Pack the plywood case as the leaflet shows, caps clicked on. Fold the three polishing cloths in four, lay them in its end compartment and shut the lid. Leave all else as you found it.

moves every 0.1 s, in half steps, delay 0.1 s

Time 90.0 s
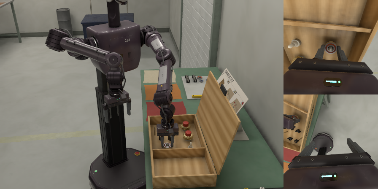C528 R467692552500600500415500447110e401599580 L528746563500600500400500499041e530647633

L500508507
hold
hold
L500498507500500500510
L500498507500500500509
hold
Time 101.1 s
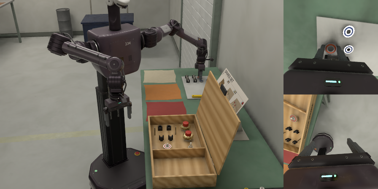C528 R467697552500600500415500448110e401605579 L612751787500600500501500400041e552641766

L496448500
L496436498
L492424484501502502500
L486422466
L477442441500506500500
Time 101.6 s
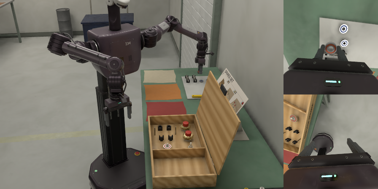C528 R467697552500600500415500448110e401605579 L612737785500600500500500400041e547632768

L469468420500512500500
L465486411498514501500
L467496410498514501500
L468500409500514500500e484504508
L466500408500516500500e492508505
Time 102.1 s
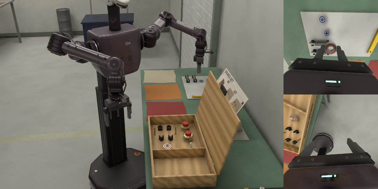C528 R467697552500600500415500448110e401605579 L604728764500600501490501401041e538627772

L466496408498518501500
L466496408498518501500
L466498408500518500500
L467498410500518500500
L465498411498520501500
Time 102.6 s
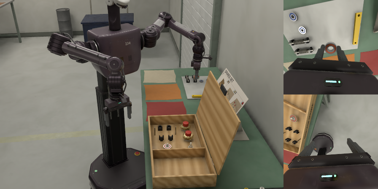C528 R467697552500600500415500448110e401605579 L596728738500600501474501404041e538628772

L466498408497522499500e529516489
L466496408500522500500
L465496411500520500500
L465498411500520500500e556502465
L466498408498522501500e560500457
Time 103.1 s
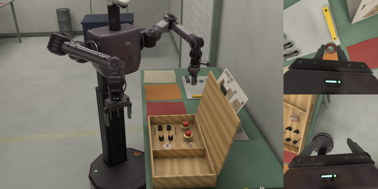C528 R467697552500600500415500447110e401605579 L587728712500600501455501411041e547631768

L464498409498522501500e562514452
L464498409500522500500
L464496409500522500500
L462498410500522500500
L462498410498524501500
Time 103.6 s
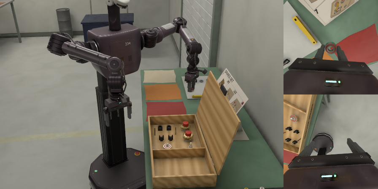C528 R467697552500600500415500447110e401605579 L578728686500600501437500422041e564635754

L462498410498524501500
L460498411499524498500
L460498411499526498500
L460498411500526500500e538522395
L462498410500524500500e530508391
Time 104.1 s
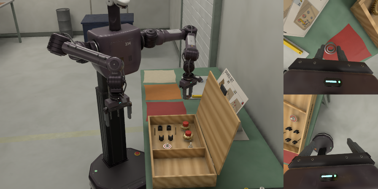C528 R467697552500600500415500447110e401605579 L568728661500600500421500439041e579643731

L468496409500524500500e522494389
L471498409500524500500e514478387
L476500406497522499500e505468388
Re507498500 L482498407497520499500e494462390
L484498408500520500500e484458392
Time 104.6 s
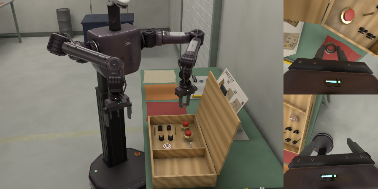C528 R467697552500600500415500448110e401605579 L560728635500600500409500459041e584640701

L491498407500520500500e475464393
Re504502495 L496498403498520501500e470482403
L498502404498518501500e465494411
L501502407499518498500e458502411
L499496406499518498500
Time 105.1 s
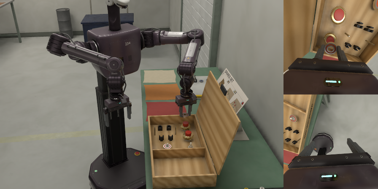C528 R467698552500600500415500448110e401606579 L558729608499600501403500477041e577633674

L498498407498516501500
L499502406498514501500
L501502405499514498500
L501502407499512498500
L500510422499510498500
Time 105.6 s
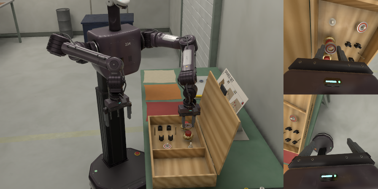C528 R467697552500600500415500448110e401606579 L558729580500600501400500493041e561635650

L504522438499508498500e391538429
L504530457497504499500e398552444
L501538476497502499500e418562467
L500542496
L502532503
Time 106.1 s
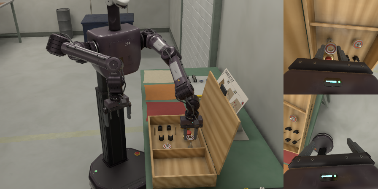C528 R467697551500600500415500448110e401605579 L558737564500600501400500499041e536646634

L501518509
hold
L498500508
hold
hold
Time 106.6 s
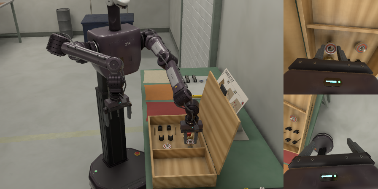C528 R467697552500600500415500447110e401605579 L559742563500600500400500499041e533651634

hold
hold
L503498512
L504498514497500499500
L505500511
L502504511
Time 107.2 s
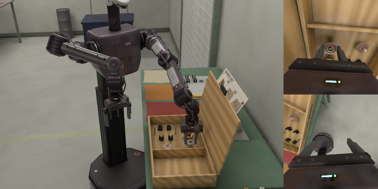C528 R467697552500600500415500448110e401605579 L559742563500600500400500499041e534651634

L499508510
L498506508
L498506508
L498506508
L498506508
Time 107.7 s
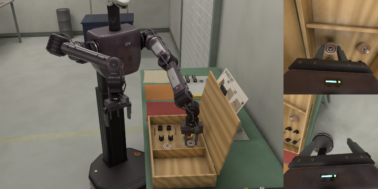C528 R467697552500600500415500448110e401605579 L560744564500600500400500499041e533653634

L499506510e501504502
L499506510e503502501
L498506508e500504500
L498506508e496510500
L498504508e493512500
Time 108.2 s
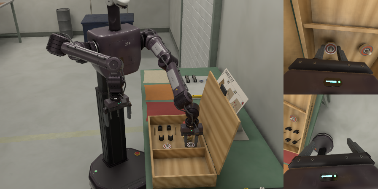C528 R467697552500600500415500447110e401605579 L560747564500600500400500499041e534653634

Le494508499
hold
hold
L499498510500500500510
L499498510500500500509
hold
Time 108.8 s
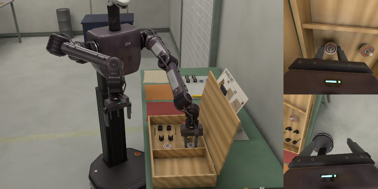C528 R467697552500600500415500448110e401605579 L560748564501600500400501499041e533654634

hold
hold
hold
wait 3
L500494507500500500496
L498482508
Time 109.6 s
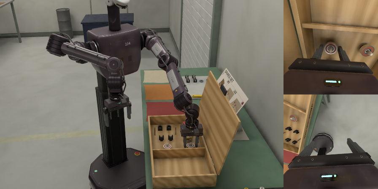C528 R467697552500600500415500447110e401605579 L560748564500600500400500499050e534654634

L498468508
L500450507
L500440514
L501432535501496502500e563434524
L499434558501494502500
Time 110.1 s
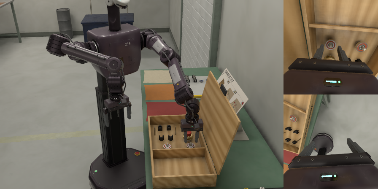C528 R467697551500600500415500447110e401605579 L560738564501600500400501499046e538646635

L498456579501494502500
L497482596501492502500
L496494602501490502500
L495496600501488502500
L495500600501486502500
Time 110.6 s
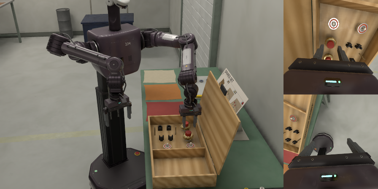C528 R467697552500600500415500447110e401605579 L560728585500600500400500492046e565632655

L497500599500486500500
L497498599500486500500e538496571
L497498599501484502500e532494572
L498498598501484502500
L501498599503484501500
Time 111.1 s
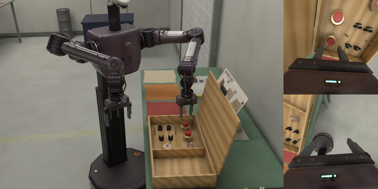C528 R467697552500600500415500448110e401605579 L559728612500600499403500477046e579630678

L505498598502484499500
L510498598500482500500
L515498595501482502500
L519498594501482502500
L522498595500480500500
